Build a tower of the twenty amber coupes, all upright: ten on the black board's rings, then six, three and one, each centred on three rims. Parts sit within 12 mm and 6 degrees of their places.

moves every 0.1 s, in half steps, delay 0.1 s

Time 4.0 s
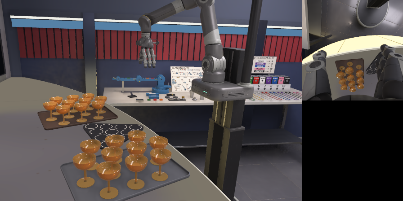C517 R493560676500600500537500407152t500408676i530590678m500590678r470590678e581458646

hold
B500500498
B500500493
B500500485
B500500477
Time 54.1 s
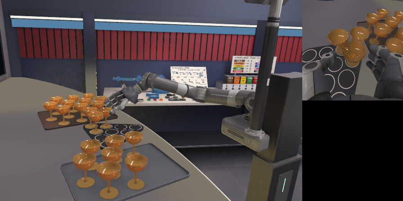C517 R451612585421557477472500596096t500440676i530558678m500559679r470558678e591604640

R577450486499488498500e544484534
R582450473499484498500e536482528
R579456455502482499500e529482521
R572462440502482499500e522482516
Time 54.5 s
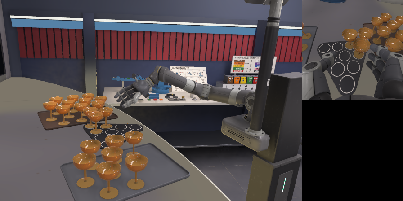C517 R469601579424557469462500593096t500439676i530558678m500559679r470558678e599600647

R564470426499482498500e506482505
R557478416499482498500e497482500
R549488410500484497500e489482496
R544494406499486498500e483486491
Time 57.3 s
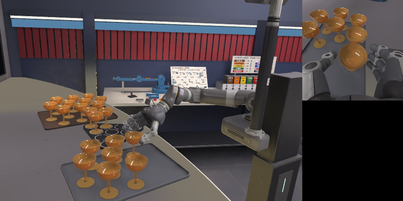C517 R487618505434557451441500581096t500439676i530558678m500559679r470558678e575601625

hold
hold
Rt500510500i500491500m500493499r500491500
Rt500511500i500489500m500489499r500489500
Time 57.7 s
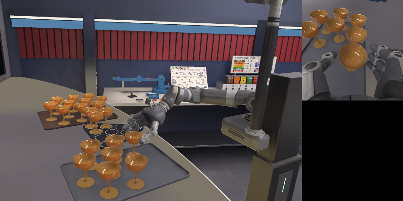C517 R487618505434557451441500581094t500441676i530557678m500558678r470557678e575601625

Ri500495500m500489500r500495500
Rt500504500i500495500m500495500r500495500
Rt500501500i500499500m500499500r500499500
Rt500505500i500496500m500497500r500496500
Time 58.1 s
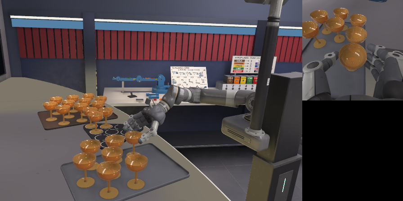C517 R487618505434557451441500581080t500448676i530549678m500551678r470549678e575601625

Rt500510499i500495500m500495500r500495500
Rt500512499i500495500m500493500r500495500
Rt500512498i500494499m500490499r500494499
Rt500509499
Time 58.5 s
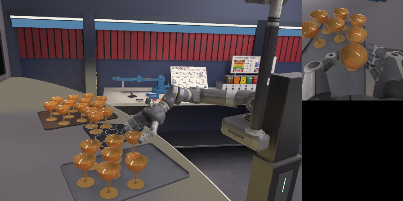C517 R487618505434557451441500581077t500452676i530544678m500552678r470544678e575601625

Rt500505499i500497500m500490499r500497500
Rt500503500i500500501m500491500r500500501
Rt500502500i500502501m500492500r500501501
Rt500501500
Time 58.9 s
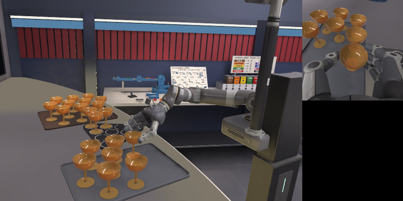C517 R487618505434557451441500581077t500451676i530542678m500552678r470543678e575601625

R500496500i500502500m500493500r500501500
R500490500t500501500r500501500
R500476503500502500500r500502500
R498460507i500501500e497474500
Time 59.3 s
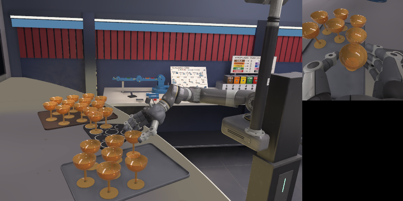C517 R487616505434557452441500581078t500450676i530544678m500551679r470544678e574599625

R491446517500504500500t500502500m500495499e498466501
R477436530500514500500e497450502
R463440541500524500500t500503500m500494499
R454450548500530500500t500504500r500499500e493450488
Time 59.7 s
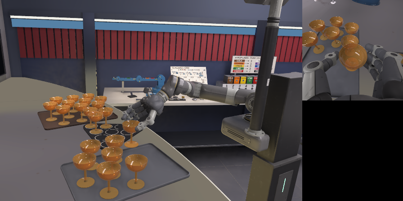C517 R482603511429557459450500587078t500449676i530544678m500551678r470545678e574589625

R449466552500534500500e492460486
R450480550500536500500i500499500m500494500e491464484
R451488548501538502500e486462475
R451496548501538502500e485472474
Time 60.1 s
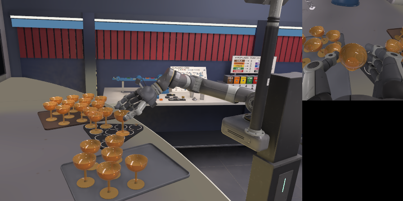C517 R470598523421558479475500597078t500449676i530544678m500551678r470544678e572581621

R450500546500538500500e484478472
R451508548500538500500t500503500i500501500m500495500e481476465
R451518545503536500500r500501500e481484465
R450530546503536500500t500502500e478496461
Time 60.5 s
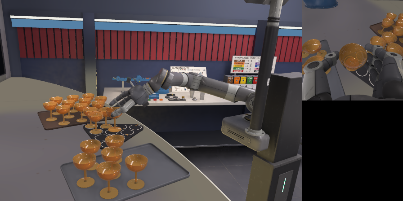C517 R459599534418558502503500600078t500449676i530544678m500551678r470544678e568577614

R452538542501536502500e477504460
R458544534500530500500t500503500e477510460
R468544524500522500500t500504500i500499500m500493500r500499500e483518471
R477536515501516502500t500505500
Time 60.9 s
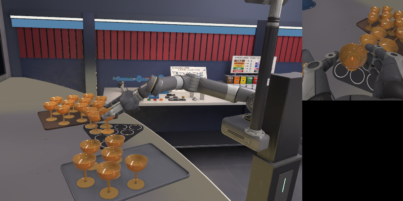C517 R449608542421558520525500597078t500449676i530544678m500551678r470544678e563579606

R486520508
R496510501500502500500
Rt500504500m500494500
Rt500503500i500501500m500494499
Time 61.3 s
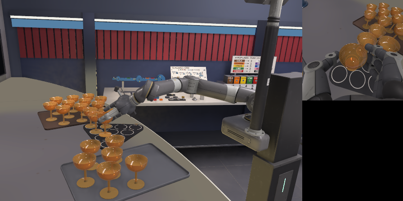C517 R447611543422558523529500596078t500450676i530544678m500551679r470544678e562580605

Rt500502500m500495499r500501500
hold
hold
R485506504
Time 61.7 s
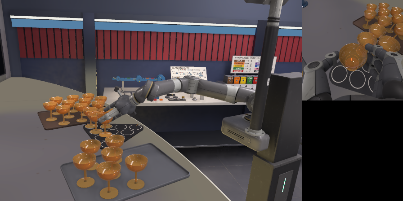C517 R447611543422558523529500596078t500449676i530544678m500551678r470544678e562580605

R473516508t500504500m500494500
R475520507i500499500m500493500r500499500
R485518504501500502500
R496514501m500494500
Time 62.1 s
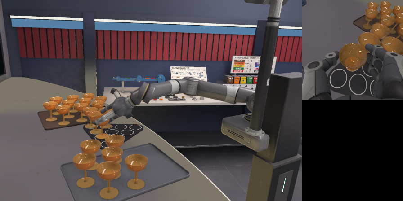C517 R442615545422558524529500596078t500450676i530544678m500551678r470544678e561582602

R500512500
hold
Rt500503500i500501500
Rm500495500r500501500
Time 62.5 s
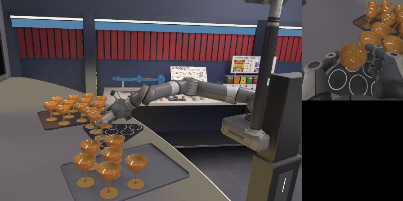C517 R442617544421557524529500596078t500450676i530544678m500551678r470544678e561583603

hold
hold
Rt500501500m500497500
Rt500501500m500499500r500499500
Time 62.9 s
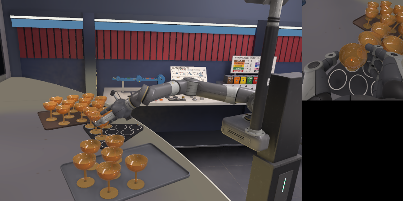C517 R442617544421557524529500596078t500449676i530544678m500551678r470544678e561583603

Rt500498500i500501500m500502500r500501500
Rt500497500i500503500m500503500r500503500
Rt500496500i500505500m500504500r500505500
R500498500t500492500i500511500m500508500r500512500
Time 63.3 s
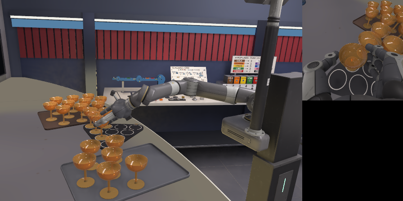C517 R442617544421557524529500596083t500447676i530547678m500553678r470546678e561583603

R506496498t500492500i500512500r500512500
R515492496m500503500
R528486491e504498509
R543482484e506492511
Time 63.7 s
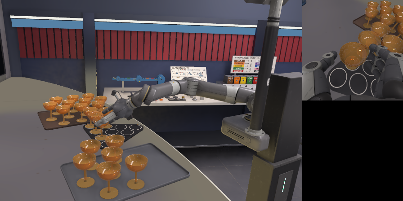C517 R446615543421557523529500596096t500440676i530558678m500559678r470558678e562582604

R562480476499492498500e515488529
R576478467499482498500e523486543
R579478465502472499500e528490549
R576482457502466499500e530500553
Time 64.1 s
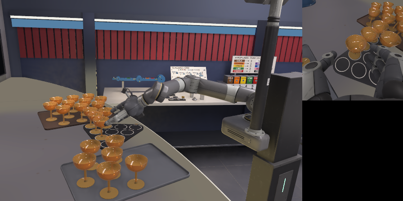C517 R461611536419557513516500599096t500440676i530558678m500559678r470558678e566580612

R566484452500462500500e527504545
R557484449500462500500e521508534
R546484442499462498500e513510520
R539486435499462498500e508514514
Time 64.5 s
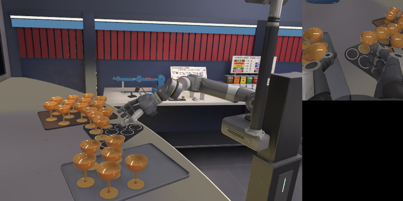C517 R474607524419557490488500599096t500439676i530558678m500559678r470558678e571581620

R529486430499462498500e501518504
R524484426499462498500e493514490
R516486425500466500500e488512484
R509490433500472500500e485514481
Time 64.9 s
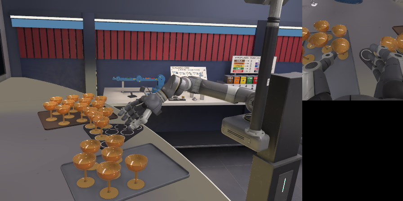C517 R479604508425558469462500592096t500439676i530558678m500559678r470558678e570584618

R500498450498480501500
R493506470498488501500
R495506486
hold
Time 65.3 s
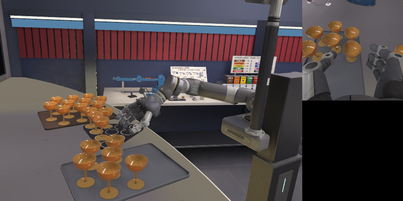C517 R479605500428558461452500588096t500439676i530558678m500559678r470558678e567586615

hold
hold
hold
R483524491
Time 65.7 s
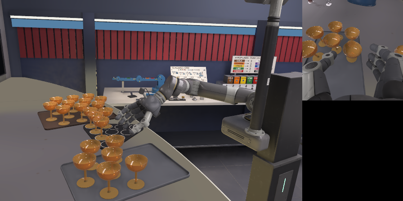C517 R479605500428557461452500588096t500439676i530558678m500559678r470558678e567586615

R465546481e483534475
R459556476e481540472
R464550479
R476534488
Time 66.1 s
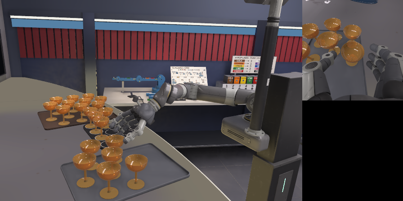C517 R471616495428558461452500588096t500439676i530558678m500559678r470558678e564593609

R487520493
R495510496e498516494
R499502498500498500500e500508500
hold
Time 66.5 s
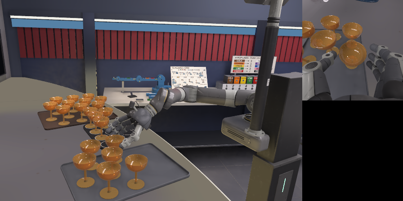C517 R469618494428558461452500588096t500439676i530558678m500559678r470558678e563595608

hold
hold
hold
hold
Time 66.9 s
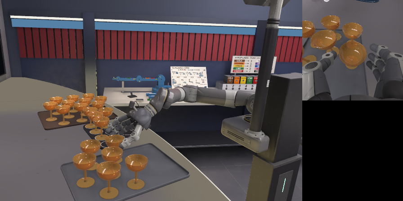C517 R469618494428558461452500587096t500439676i530558678m500559678r470558678e563595608

Rt500509500i500492500m500492500r500492500
Rt500513500i500488500m500489500r500488500
Ri500488500m500489500
Rt500499500i500501500m500501500r500501500
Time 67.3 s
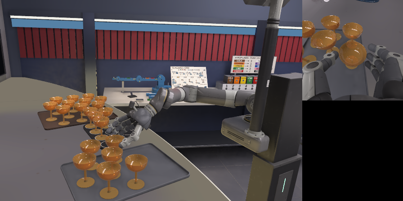C517 R469618494428558461452500587077t500449676i530549678m500550678r470549678e563595608

Rt500506499i500496500m500496500r500496500
Rt500514498i500493499m500491499r500492499
Rt500521497i500488499m500487499r500487499
Rt500517497m500488498r500491499
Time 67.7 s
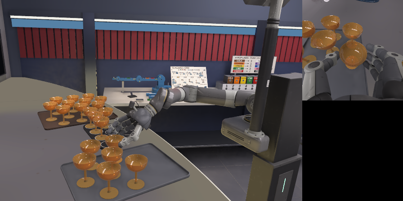C517 R469618494428558461452500588074t500454676i530542677m500551678r470542678e563595608

Ri500493500m500485499r500493500
Rt500508499i500497500m500485499r500498500
Rt500505499i500500501m500486499r500500501
Rt500503500i500502500m500487499r500502500
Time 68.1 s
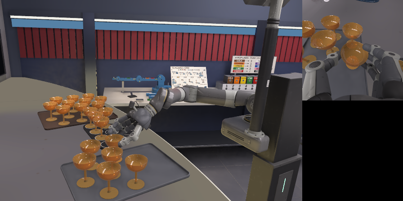C517 R469618494428558461452500588074t500456676i530537677m500552678r470537678e563595608

Rt500502500i500503500m500488499r500503500
Rt500501500i500503500m500489499
Rr500502500
Rt500502500m500491500
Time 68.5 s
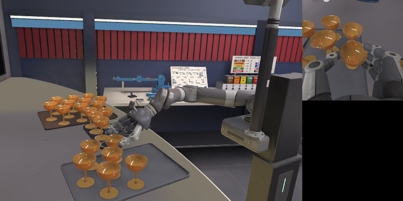C517 R469618494428558461452500588074t500452676i530540678m500550678r470540678e563595608

R503496500i500502500m500492500r500501500
R503490500499502498500t500502500
R502476506r500502500
R502462516
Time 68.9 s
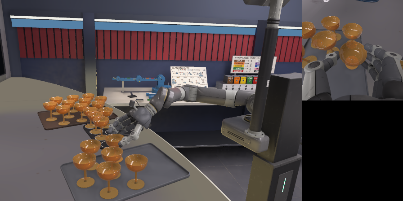C517 R469616495428558461452501588075t500451676i530541678m500549679r470541678e563593608

R502458539500504500500e511482522
R500462566500512500500m500494499e521484537
R495470586500520500500e526480543
R494478598500528500500e527476542
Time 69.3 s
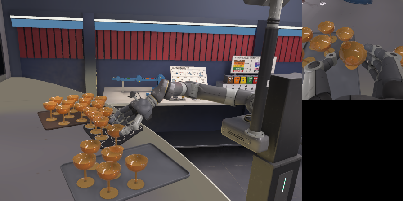C517 R469608508425557467460501592075t500451676i530542678m500549678r470542678e567588615

R493486603500532500500e528476539
R491490607500534500500m500494500e527476535
R491494607502530499500t500504500e529486538
R491498607502526499500e531490537
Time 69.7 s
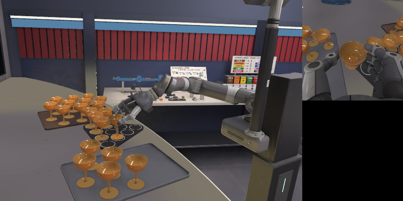C517 R467605532419557485483501599075t500451676i530542678m500549678r470542678e574584624

R490502606502522499500e533500540
R488506607503516500500e537504542
R487512598501512502500e533514537
R486520584500510500500e530522533
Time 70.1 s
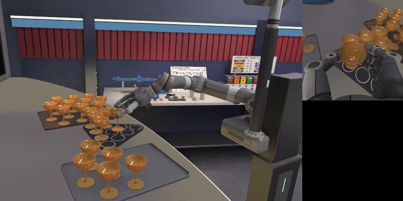C517 R464607555418557496496500600075t500451676i530542678m500549678r470542678e582586633

R486522561e523518523
R485522537e511516512
R489514516500502500500e502510503
R496506505e500504500
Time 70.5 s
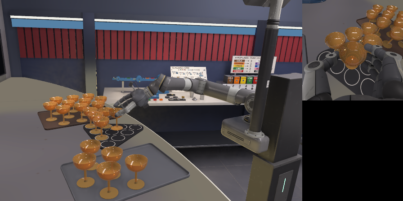C517 R461611565418558498498501600075t500451676i530542678m500549678r470542678e585589636

R500502500
hold
R500498500
hold
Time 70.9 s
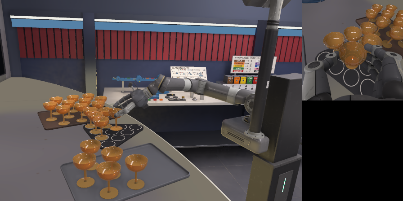C517 R461611565418558499499501600075t500451676i530542678m500549678r470542678e585590636

hold
R484508499501500502500
R469516499501500504500
R472522499
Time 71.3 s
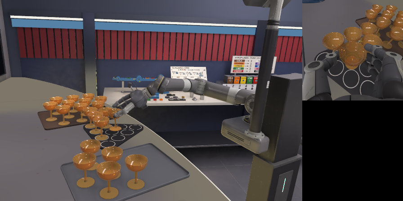C517 R457613565418557499499500600075t500451676i530542678m500549678r470542678e583591635

R484520499
R494514499
R499510498
R500506500
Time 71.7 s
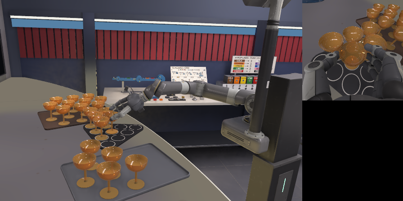C517 R455617564417556499499500600075t500451676i530542678m500549678r470542678e582593634

hold
hold
hold
hold
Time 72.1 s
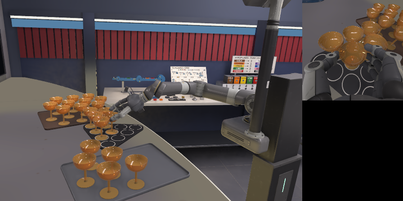C517 R455617565417556499499500600075t500451676i530542678m500549678r470542678e582593634

Rt500502500m500497500
Rt500499500m500499500
Rt500498500i500502500m500502500r500502500
Rt500497500i500503500m500503500r500503500
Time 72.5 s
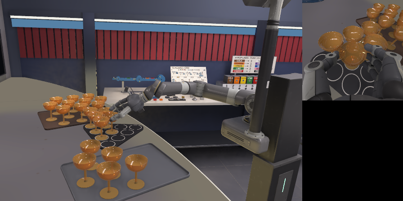C517 R455617565417556499499500600077t500450676i530542678m500549679r470542678e582593634

Rt500496500i500505500m500504500r500505500
R500498500t500493500i500511500m500507500r500511500
R506496501502500499500t500495500m500504500
R514492499500500497500i500508500m500501499
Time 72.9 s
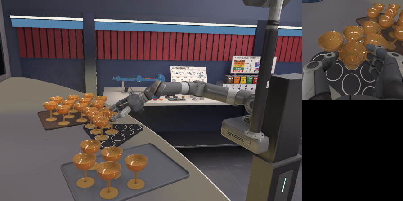C517 R456617565417556499499500600088t500444676i530551678m500555679r470551678e582592634

R529486495500500497500
R544480489
R558478471500498500500e514482512
R565476453500496500500e505484504
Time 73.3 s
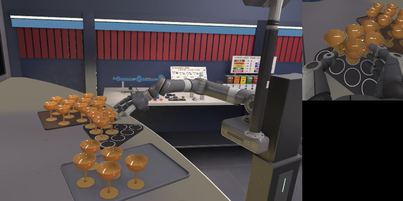C517 R465613561418557498498500600087t500443676i530554678m500554678r470554678e585588637

R562478433500496500500e494476492
R557482416500494500500e483464478
R551488406500492497500e473466468
R544488403500492497500e465474461
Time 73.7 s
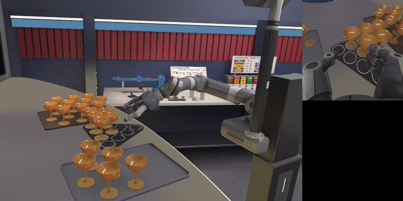C517 R478609544418557495494500600087t500443676i530554678m500554678r470554678e582582633

R540490401500490500500e463476455
R536492399500488500500e464482457
R533492402500484500500e465484451
R532492400500482500500e468488454
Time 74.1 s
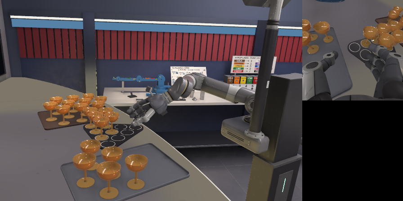C517 R486607522419557488485500599087t500443676i530554678m500554678r470554678e574578623

R530492401500480500500e468494451
R529490400500480500500e469496453
R529492400499478498500e470502450
R528492401499474498500e473506455
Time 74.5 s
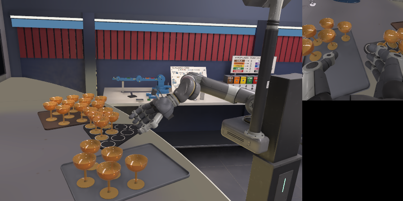C517 R493605499422558476470499595087t500443676i530554678m500554678r470554678e567577612

R528494401500472500500e474512457
R526492399498472501500e475514454
R524492399498472501500e475516451
R523494402498472501500e477516450
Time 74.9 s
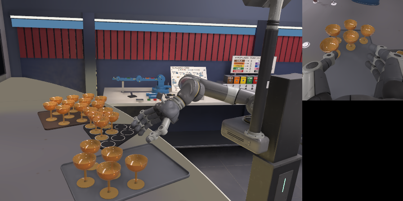C517 R498604476429558460451499587087t500443676i530554678m500554678r470554678e561579601

R519496413498476501500e480516450
R514500426500482500500e483512455
R506504448499486498500e489514468
R499508468497492500500
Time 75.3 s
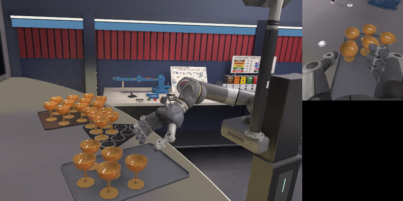C517 R502604459435558450439499579087t500443676i530554678m500554678r470554678e558581591

R497506487498496501500
hold
hold
hold
